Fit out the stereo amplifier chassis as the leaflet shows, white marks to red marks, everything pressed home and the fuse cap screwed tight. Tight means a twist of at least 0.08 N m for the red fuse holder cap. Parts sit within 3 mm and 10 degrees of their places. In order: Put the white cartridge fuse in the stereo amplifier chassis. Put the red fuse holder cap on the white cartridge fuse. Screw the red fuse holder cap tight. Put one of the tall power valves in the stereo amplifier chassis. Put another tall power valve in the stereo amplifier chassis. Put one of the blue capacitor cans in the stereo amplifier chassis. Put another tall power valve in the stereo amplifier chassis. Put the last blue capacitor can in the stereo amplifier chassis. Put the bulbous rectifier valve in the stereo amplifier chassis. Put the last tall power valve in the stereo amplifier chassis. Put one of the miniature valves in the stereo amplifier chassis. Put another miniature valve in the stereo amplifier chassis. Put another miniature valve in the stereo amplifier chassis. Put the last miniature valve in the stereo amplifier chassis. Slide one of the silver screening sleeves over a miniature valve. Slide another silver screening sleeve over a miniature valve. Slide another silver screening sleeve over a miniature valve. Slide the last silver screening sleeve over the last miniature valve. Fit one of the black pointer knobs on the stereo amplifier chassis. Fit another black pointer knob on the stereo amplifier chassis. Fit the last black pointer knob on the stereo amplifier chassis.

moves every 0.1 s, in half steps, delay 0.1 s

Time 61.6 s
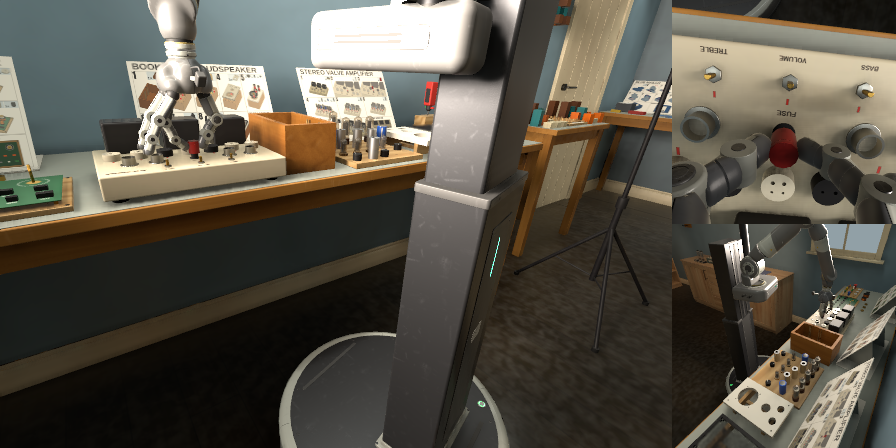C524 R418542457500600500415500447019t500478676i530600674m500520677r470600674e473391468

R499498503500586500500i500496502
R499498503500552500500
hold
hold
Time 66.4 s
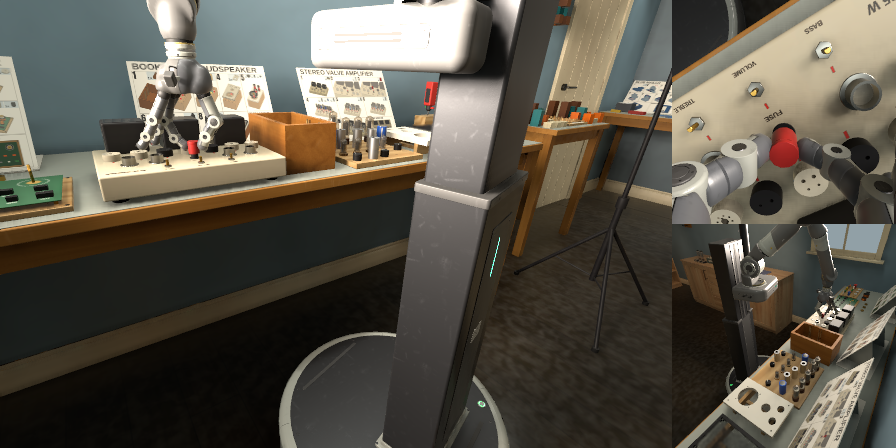C524 R418543457500600500400500497018t500478676i530603673m500520677r470600674e471390462

R499498503501502502500t500499500i500499500m500501500
R499498503502496499500t500498500i500499501m500502500
R501500502502472499500t500497500m500503500
R500500500500444500500t500497499m500503499
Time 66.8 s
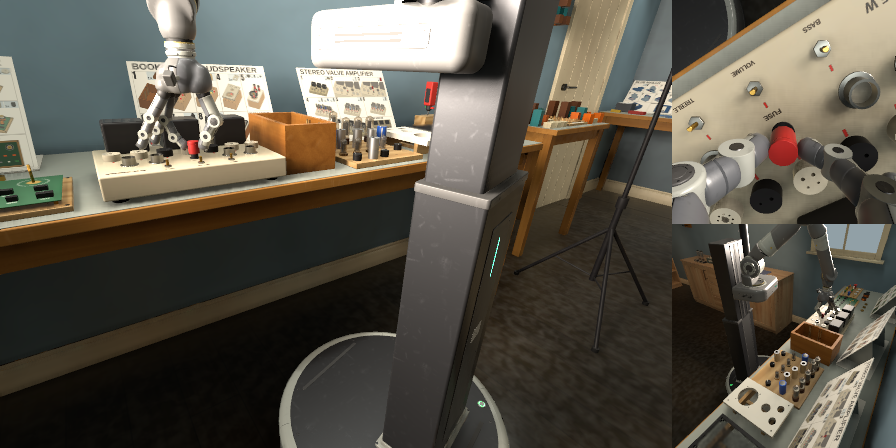C524 R418542457500600500400500497022t500476676i530603673m500521678r470600674e471389462

R502500499500422500500t500497499i500501499m500503500r500503498
R502500499500408500500i500502499
R502500499499404498500t500499500i500509494r500510494
R500500500499406498500i500514491m500501500r500515490
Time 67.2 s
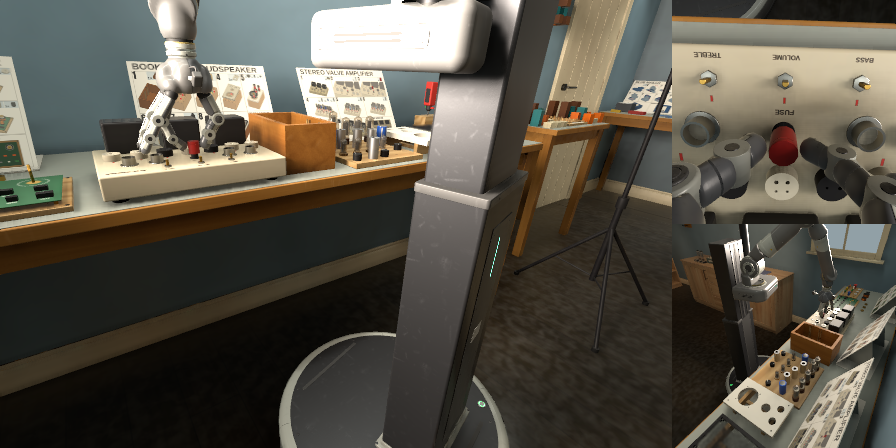C524 R418542457500600500417500445028t500473676i530604673m500524677r470602673e472391467

R500500500500412500500i500509494r500515490
R502500499500424500500i500512490r500513490
R502500499500454500500i500509492r500509492
Ri500508493m500501501r500505495
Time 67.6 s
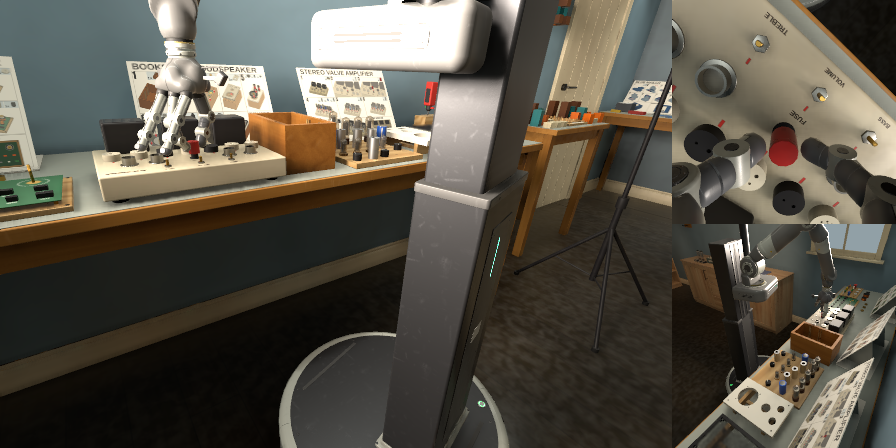C524 R418542457500600500473500404029t500472676i530618663m500525677r470620662e474393473

Rr500503497
Rr500503497
R500500500500500500500t500504500m500496500r500506494
R500500500500494500500t500505500i500501499m500494500r500507494
R500500500500490500500e503504510
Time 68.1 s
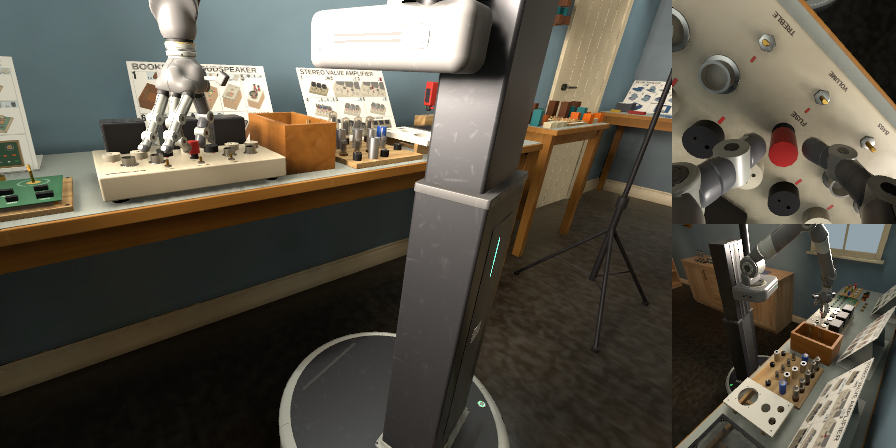C524 R418542457500600500475500403029t500473676i530624657m500525678r470617663e475393474

Rt500505500m500494500
R500500500500498500500t500501500m500499500
R500500500t500507498i500497503m500488496r500499500
R500500500500504500500t500513494i500493506m500478490r500496504
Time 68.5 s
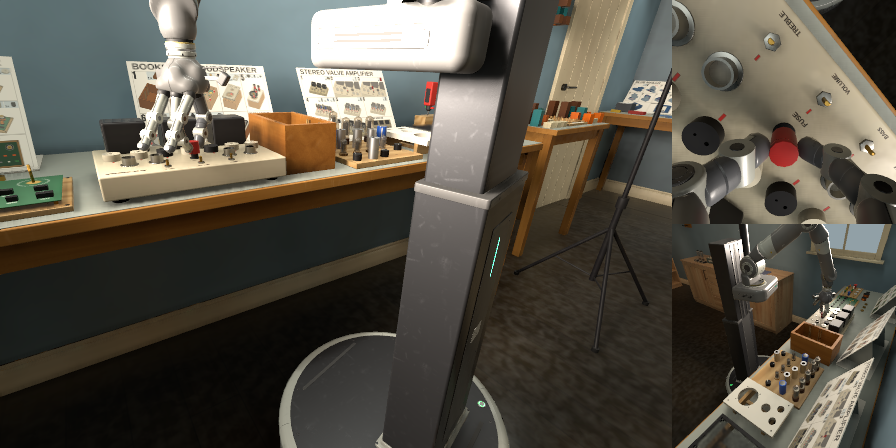C524 R418542457500600500480500402022t500476676i530625657m500521679r470624658e475394475

R500500500500526500500t500519492i500493506m500470486r500492507
R500500500500552500500i500492506m500472487r500492506
R500498500500576500500t500518493i500492506m500471487r500491506
R500498500500594500500i500492506r500493505
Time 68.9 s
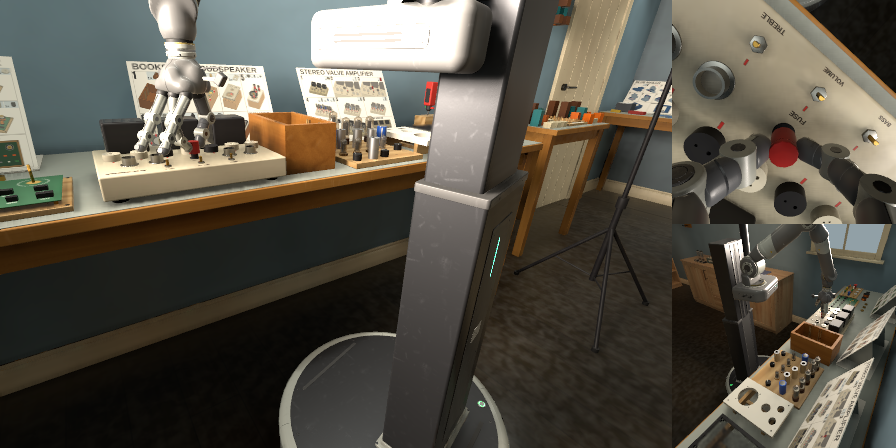C524 R418543457500600500460500408018t500478675i530618663m500519678r470617664e474393473

R498498501500600500500i500492505r500492505
R499498503500598500500i500492505m500472487r500492505
R501498502501592502500i500492505r500493504
R501498502501578502500i500492505r500494504
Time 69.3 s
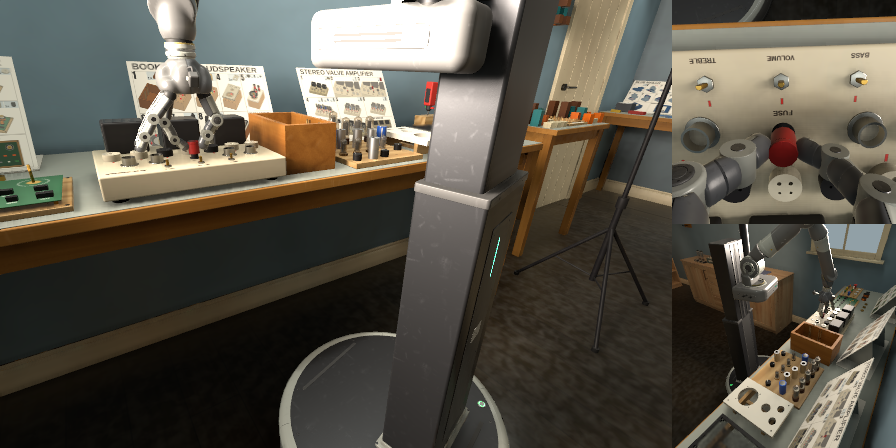C524 R418543457500600500413500450018t500478675i530609669m500519678r470608670e472391467

R501498502500546500500i500492505r500495503
hold
Rr500499500
hold
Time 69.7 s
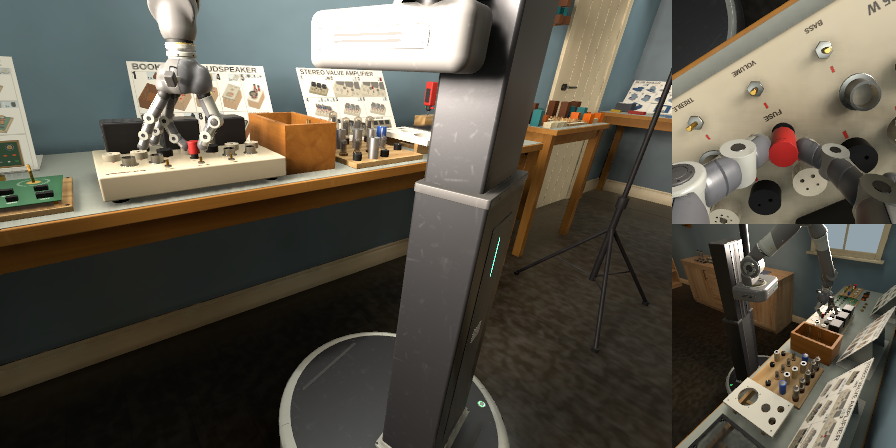C524 R418543457500600500400500496018t500478675i530599675m500519678r470600674e471390462

R501498502500500500500t500514495m500478491r500500499
R501498502500504500500t500505499m500492498r500500501
Rt500499500i500501500m500501500r500500501
R500498500502502499500t500498500m500502500
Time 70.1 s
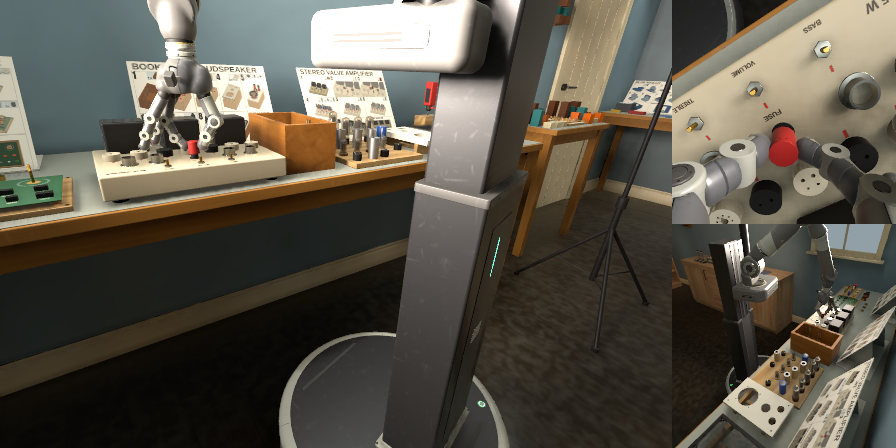C524 R418542457500600500400500497019t500477676i530598675m500520678r470601674e471389462

R500500500502498499500t500497499m500503499r500499500
R500500500500474500500t500497499m500503499r500499500
R500500500500444500500t500497500r500499500
R502500499499422498500t500498500r500498501
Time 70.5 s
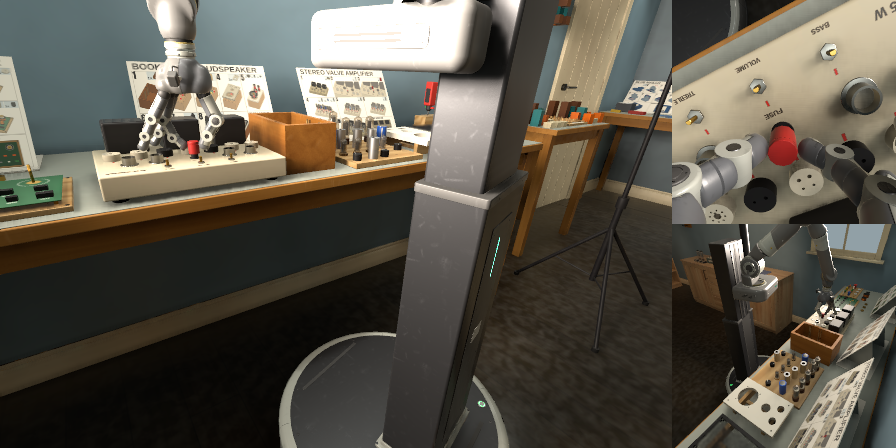C524 R418542457500600500401500484026t500474675i530599675m500523677r470595678e471389463

R502500499499410498500t500499500i500508495m500502500r500520488
R500500500500404500500i500514490r500521488
R502500499500404500500m500502501r500526482e514514537
R502500499500412500500t500500501i500517488r500513491
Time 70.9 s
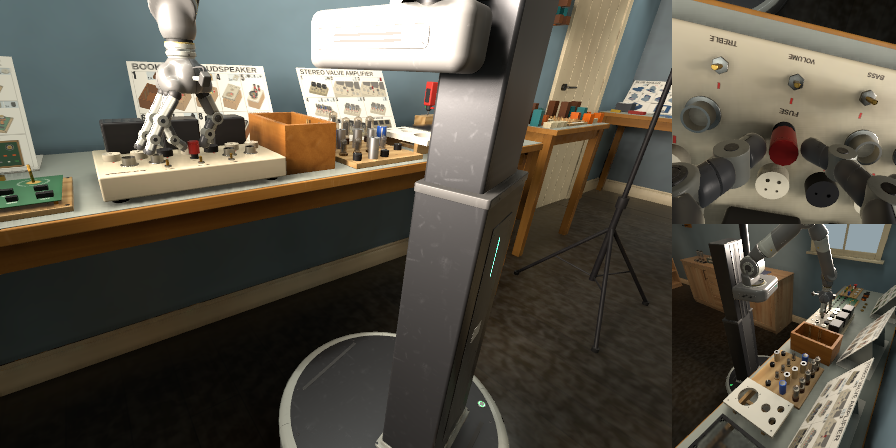C524 R418542457500600500435500424029t500472675i530607670m500525677r470608670e473391469

R500500500500424500500i500513490r500509493
R497500499500456500500i500510492r500508493
R500500500500486500500i500504496r500506494
hold
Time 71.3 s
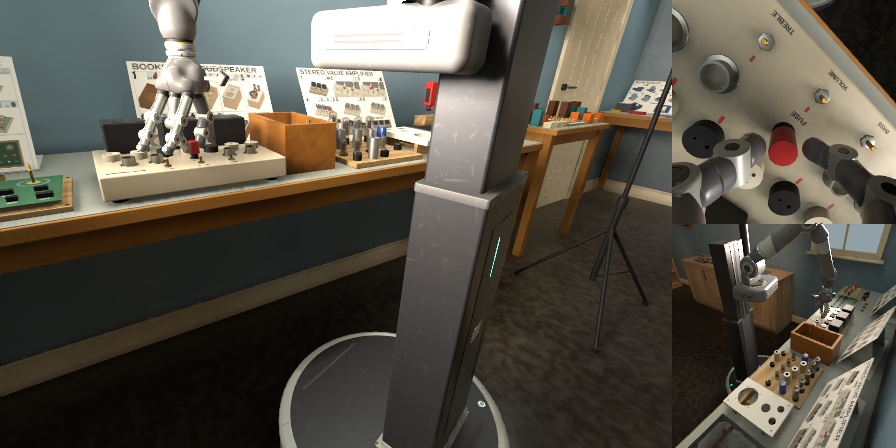C524 R418542457500600500475500403031t500472676i530619662m500526678r470621661e475394475

hold
R500500500500496500500t500505500m500495500r500502499
R500500500500490500500t500506500m500494500
hold
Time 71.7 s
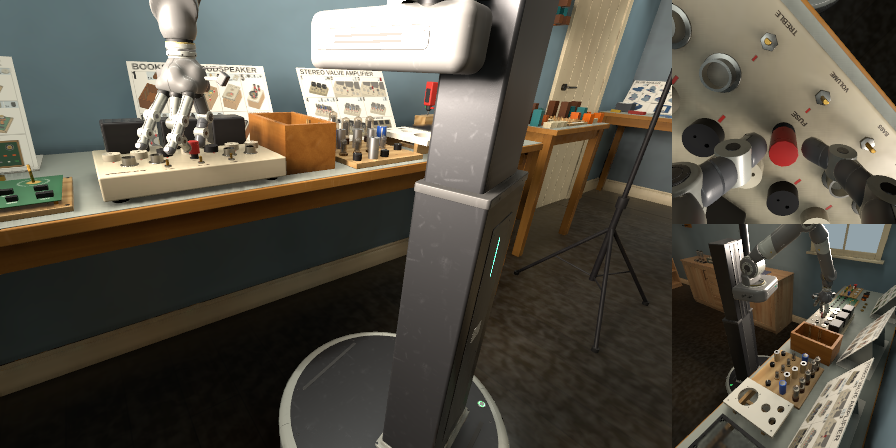C524 R418542457500600500478500402027t500474676i530620661m500524678r470625656e475394475

Rt500506500m500494500
Rt500504499m500494498r500499501
R500500500500504500500t500511495i500501499m500483493r500496503
R500500500500526500500t500518492i500498502m500473487r500493506
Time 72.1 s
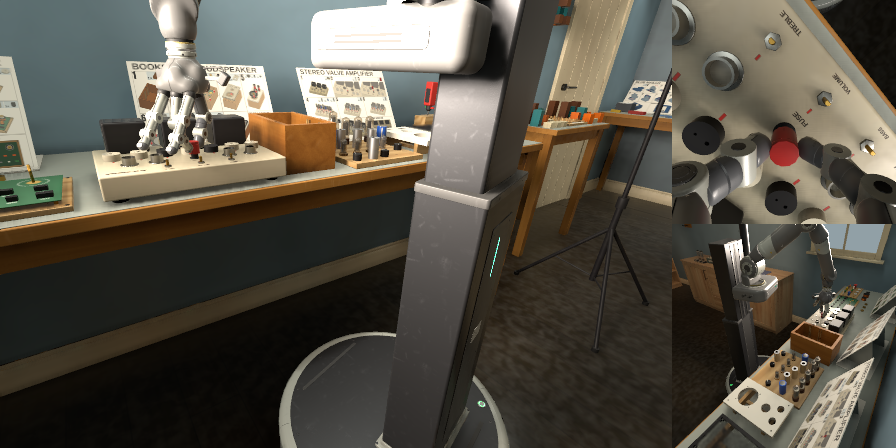C524 R418542457500600500479500402021t500477677i530620661m500521679r470625657e475394475

R500500500500552500500t500519491i500494505m500471486r500492507
R500498500500576500500t500519492i500493505m500471487r500492506
R498498501500594500500i500493505r500492506
R498498501500600500500i500494504r500492506
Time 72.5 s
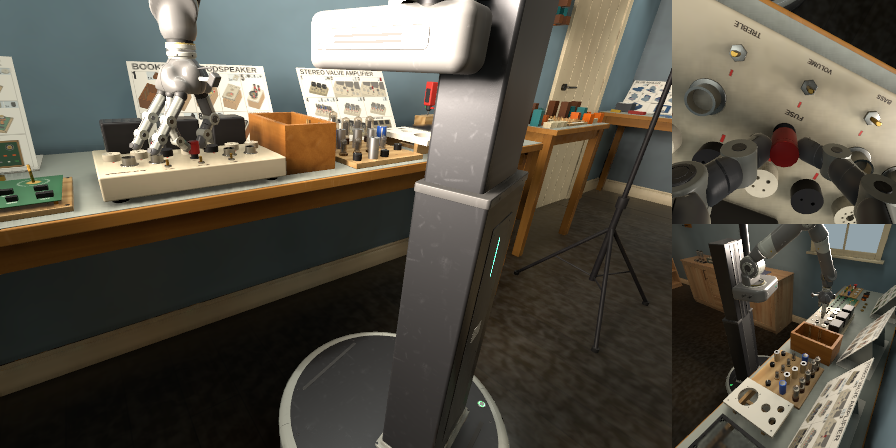C524 R418543457500600500438500421019t500478676i530613667m500520678r470615665e474393472

R498498501500600500500i500494504r500492505
R501498497500592500500i500494504r500492505
R500498500500580500500
R500500494500548500500i500496502r500494503
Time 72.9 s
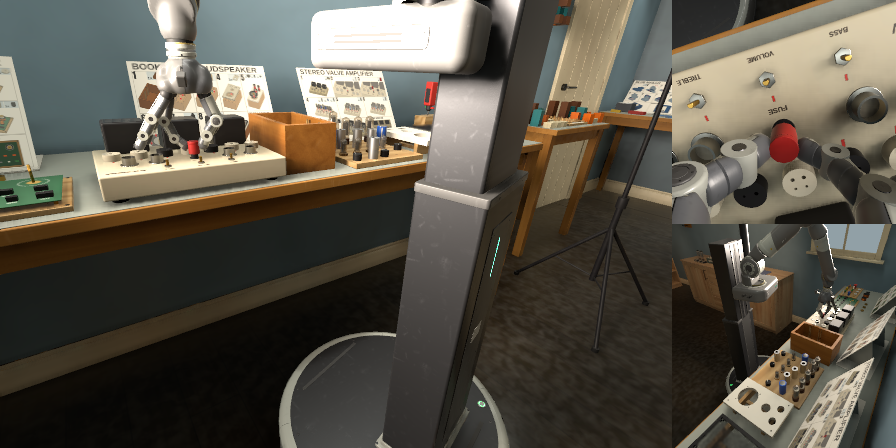C524 R418543458500600500402500482017t500478676i530606671m500519678r470606671e472390465

hold
Rm500473488r500495503
Ri500497501r500495502
R501498489t500515495m500480492
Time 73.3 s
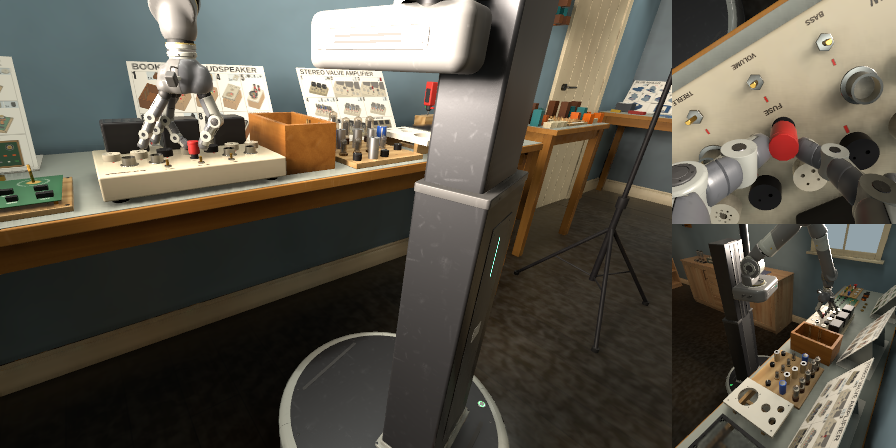C524 R418543459500600501400500496017t500478676i530603673m500518677r470601674e471390463

Rt500505499i500499500m500493498r500500499
R501496489t500499500i500502499m500501500r500504498
Rt500498500m500502500
Rt500497499m500502499
R499498498500500500500t500497499m500503499
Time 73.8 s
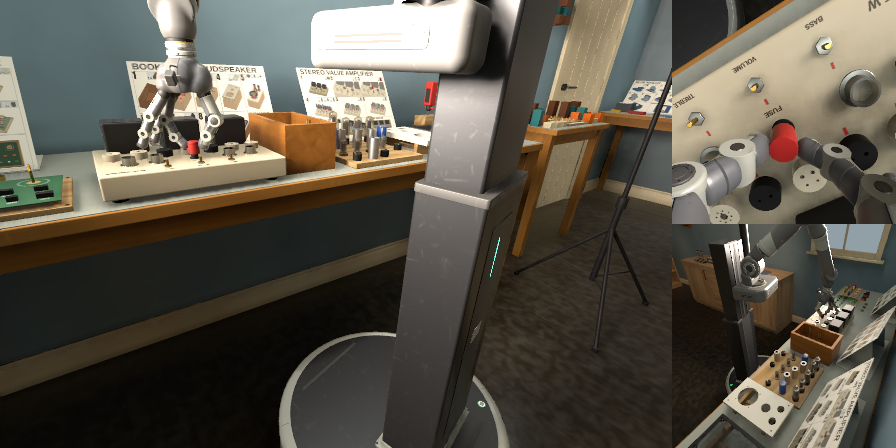C524 R418542457500600500400500495022t500476676i530602673m500521678r470601673e471389462

R501494502t500488500i500511493m500513500r500511493
R501470502t500483500i500515490m500516501r500516490
R503442501t500487500i500516489r500518488
R507416508i500513490r500513491
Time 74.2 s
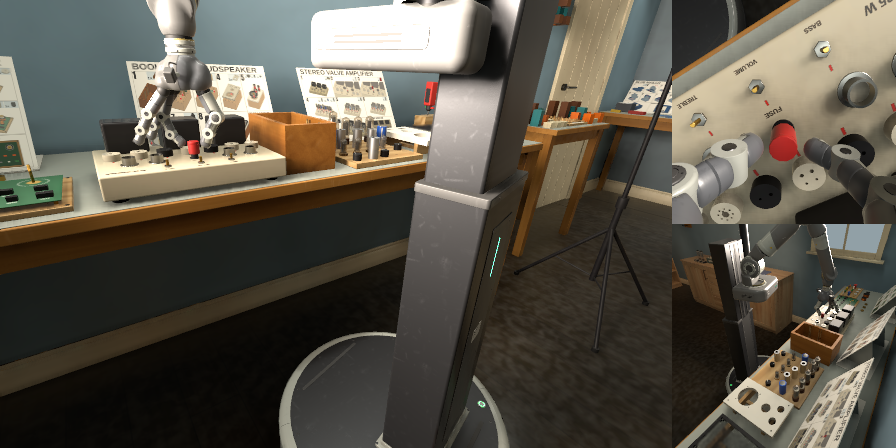C524 R418539457500600500400500496040t500467676i530611668m500531678r470609668e473388462

R516408518m500503500r500508493
R537434545499504498500i500505496r500505496e567460512
R559468571499506498500i500503498r500503497
R568490587497506499500
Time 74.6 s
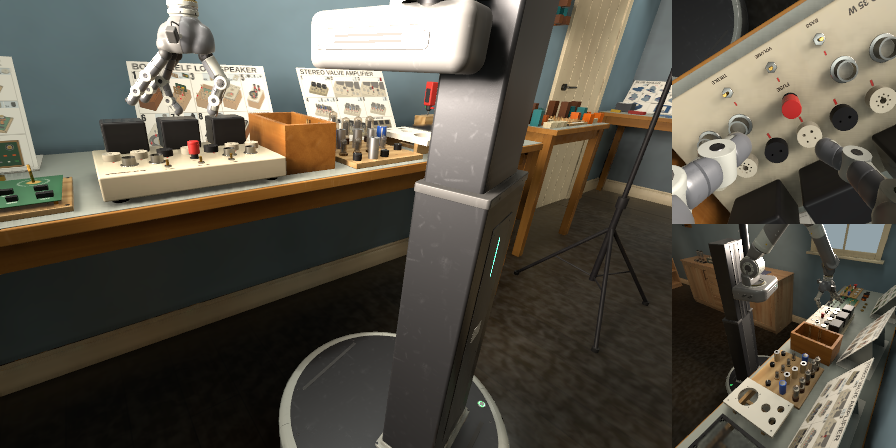C524 R421523460499600501400499496054t500460676i530622659m500537678r470622659e486377461

R570498587497506499500
R571500584499508498500i500501499
R571500584502508499500
R572500586500506500500
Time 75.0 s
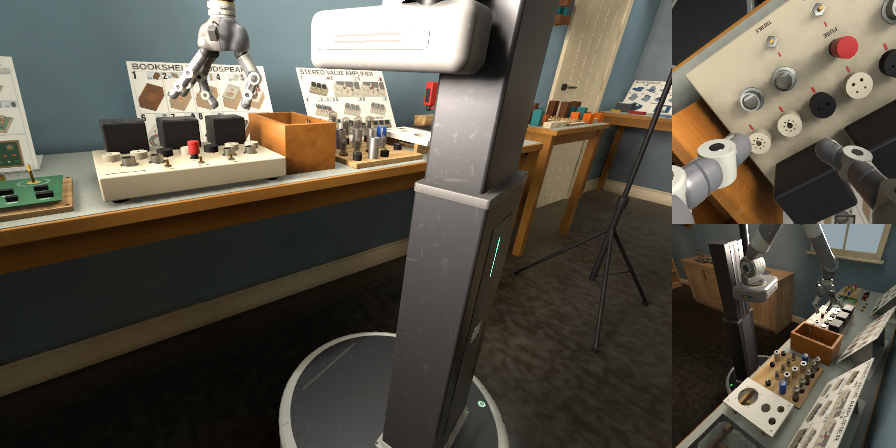C524 R437521481500600500400500502055t500460676i530623659m500538678r470624657e498374468

R570500589499506498500
R570502587499506498500
R569502585502506499500
R569500585502508499500
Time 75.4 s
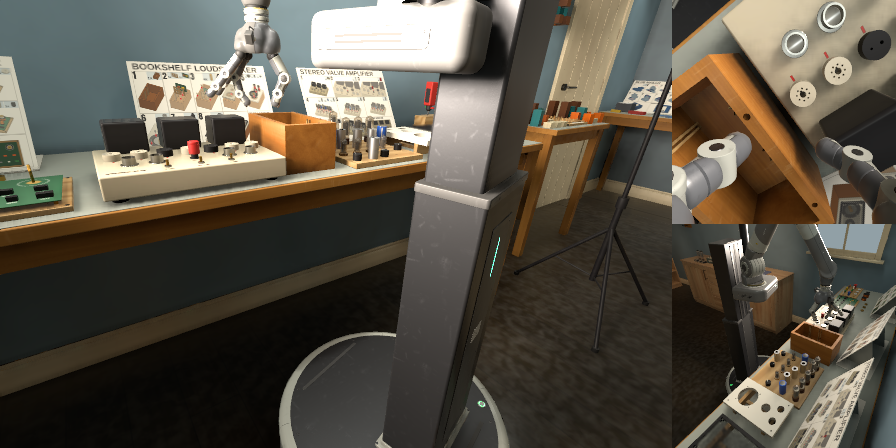C524 R451521498500600500400500506055t500460676i530623659m500538678r470624657e507374473

R570498587500508500500
R570500587500506500500
R570500587502506499500
R571500584501508497500e540514531
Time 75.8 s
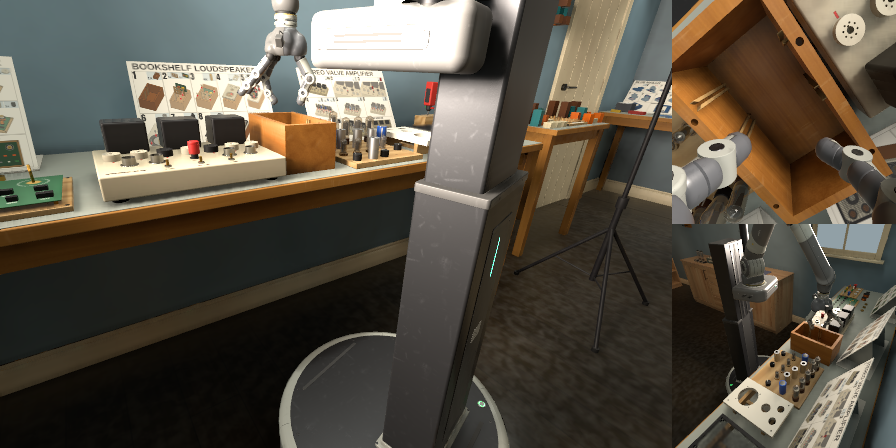C524 R468521520499600500401499511055t500460676i530623659m500538678r470624657e516375480

R571500584499508498500
R570500587500506500500
R570500587502506499500
R569500585502506499500
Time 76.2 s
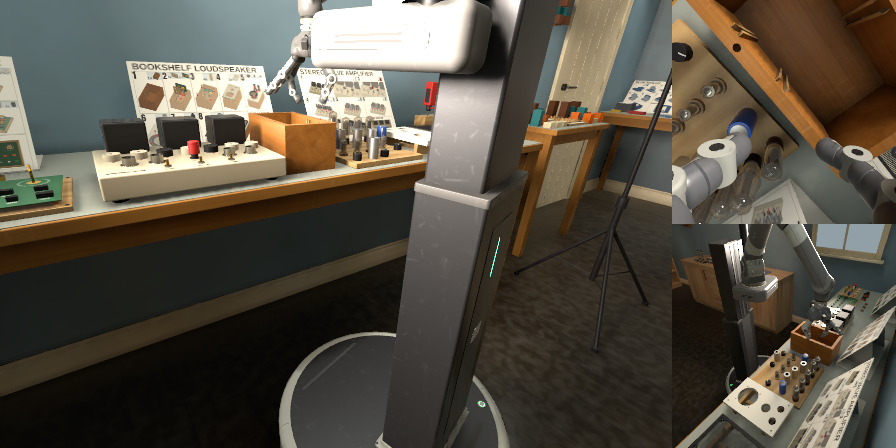C524 R483521539500600499401500516055t500460676i530623659m500538678r470624657e525379487

R569500585502506499500
R570500587500508500500
R569502585500508500500
R566518580502506499500
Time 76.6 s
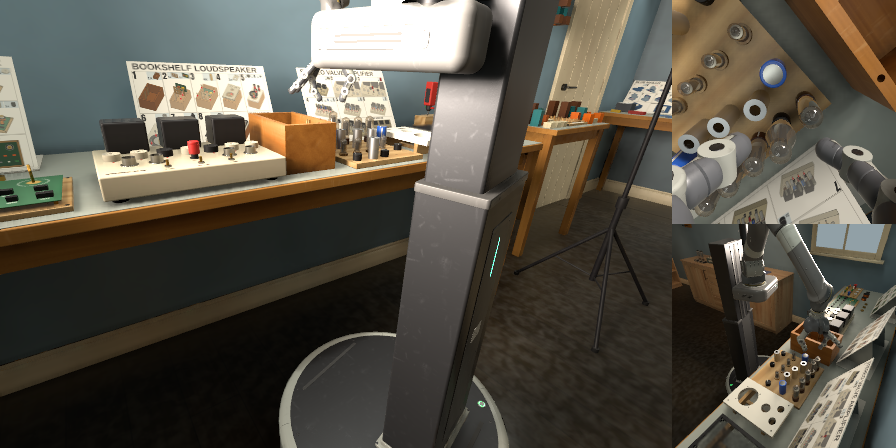C524 R498521558500600500402500521055t500460676i530623659m500538678r470624657e532384494

R556536568502504499500
R534548541
R514550517502502499500
R501532502
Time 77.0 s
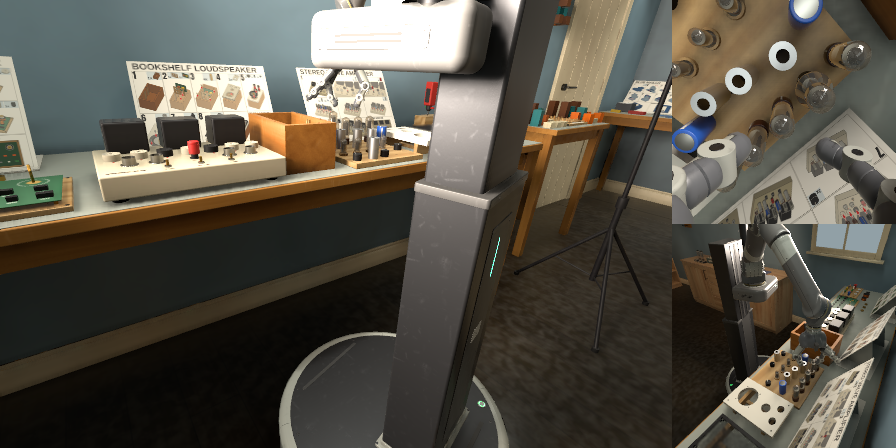C524 R510528573500600499403500524055t500460676i530623659m500538678r470624657e537394503

hold
hold
hold
R500516500t500504500m500495500
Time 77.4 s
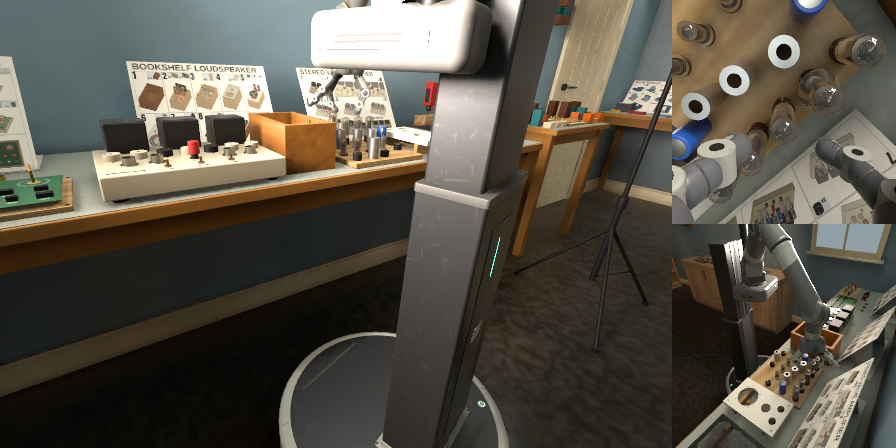C524 R510532573500600500403500525055t500460676i530623659m500538678r470624657e536396504

R500532500t500505500
R500540500m500495500
R500540500t500505500m500494500
R500530500t500505500m500495500
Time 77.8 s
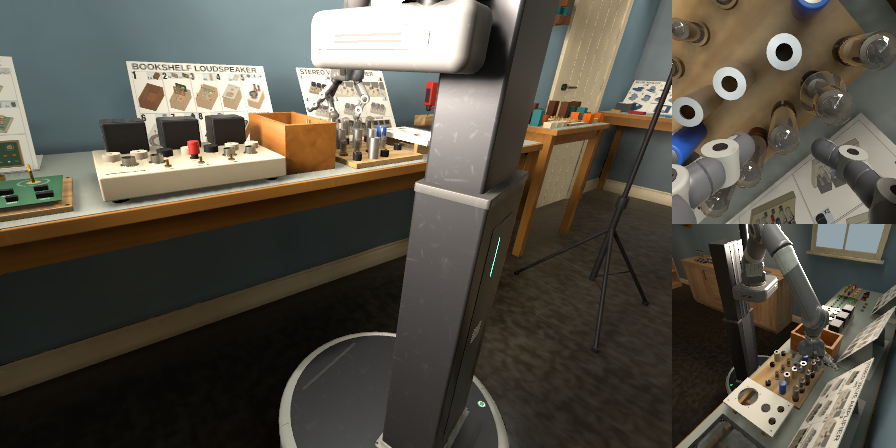C524 R510537573500600500403500525047t500463676i530623659m500534678r470624657e536399507

R500518500t500505500m500494500
R500508500t500505500m500494500
Rt500505500m500494500
R500500500t500505500m500494500
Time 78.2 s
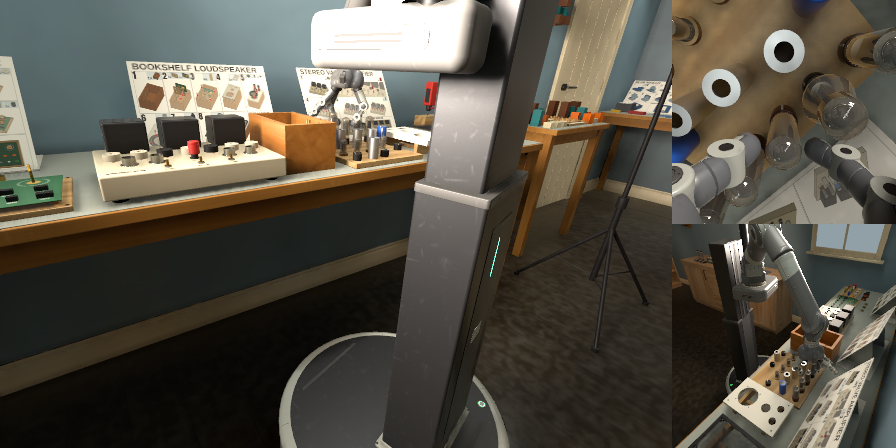C524 R510542573500600500403500525036t500468676i530623659m500527678r470624657e535402509

Rt500505500m500494500
Rt500505500m500494500
R500498500t500504499i500501499m500492497r500499501
R500496500t500512495i500498501m500479491r500494505
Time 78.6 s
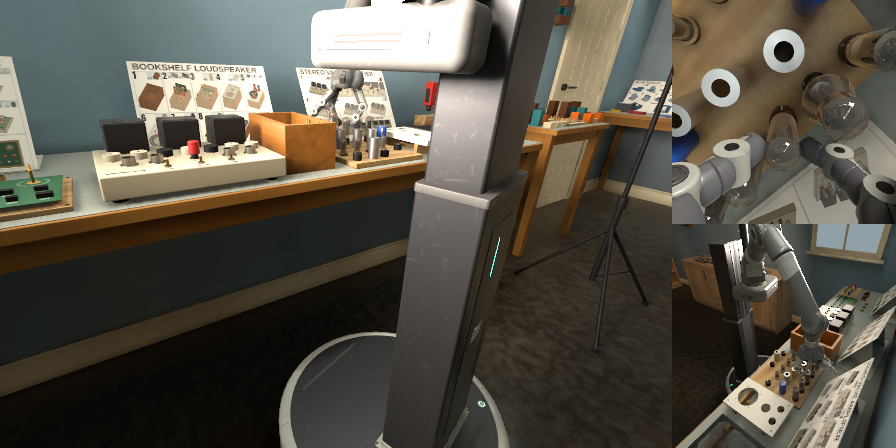C524 R510542573500600500403500525027t500472676i530623659m500523679r470624657e535402509

R500490500t500521492i500494505m500467484r500493506
R500472500t500523490i500492506m500466482r500492506
R500450500t500524491i500493505m500465483r500492506
R500418500i500495503r500492506
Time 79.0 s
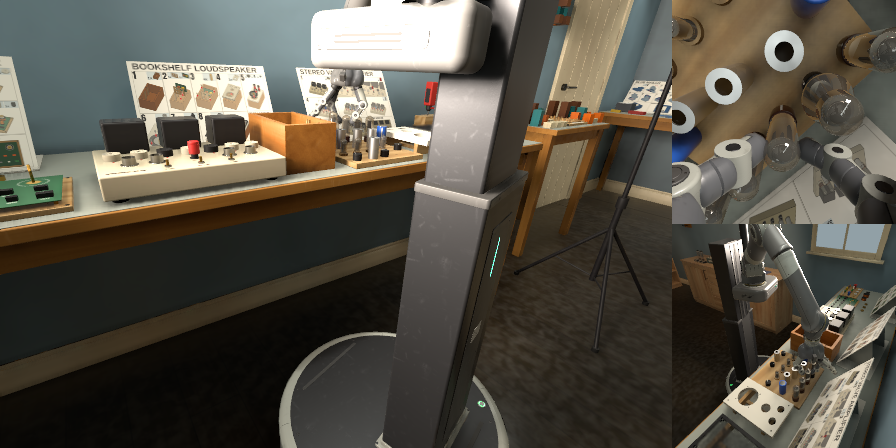C524 R510539573500600500403500525024t500474675i530615665m500521678r470618662e535400508

R499394498t500523491i500499501r500492505e513446456
R499378498i500501499r500492505
R494376494r500492505
R467398471498496501500r500492505
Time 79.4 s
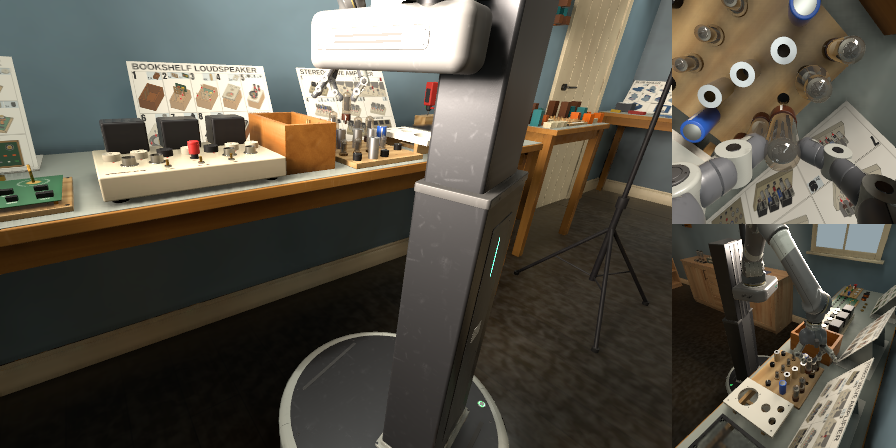C524 R511518573500600501403500525024t500474675i530606671m500521678r470608669e537389498

R440430444498490501500i500503498r500492505
R419464423497486499500r500492504
R407488414497486499500
R406500410499486498500
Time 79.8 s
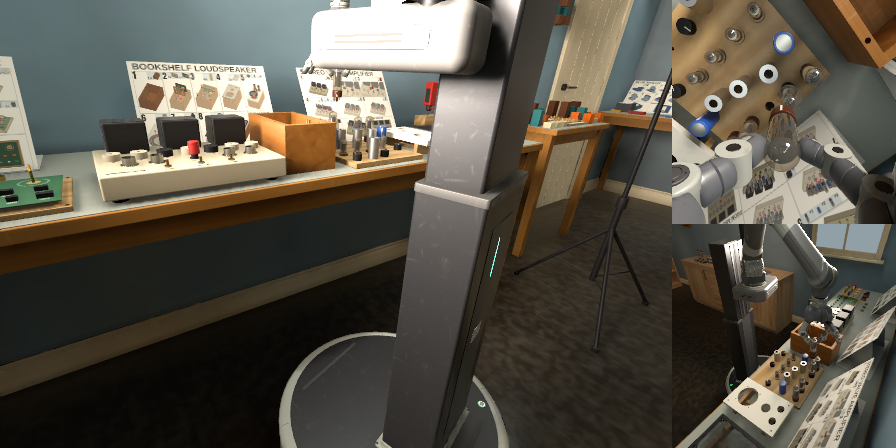C524 R499501562500600501402499518024t500474675i530604673m500521678r470599674e534378486

R406500410500484500500r500497501
R406500410498484501500
R406500410498486501500
R406500410498486501500e472488478
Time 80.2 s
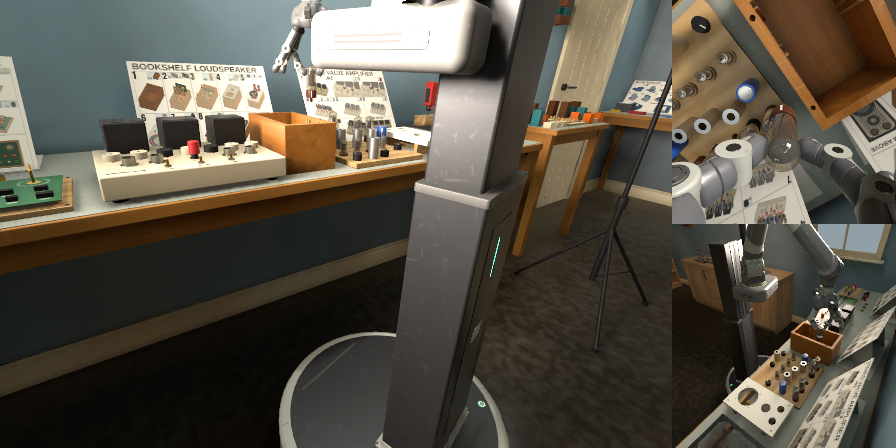C524 R479501542500600501400500507024t500474675i530604673m500521678r470595676e526373478

R406500410498484501500e471492482
R408500410500484500500e467494481
R406498410500486500500
R406498410498486501500
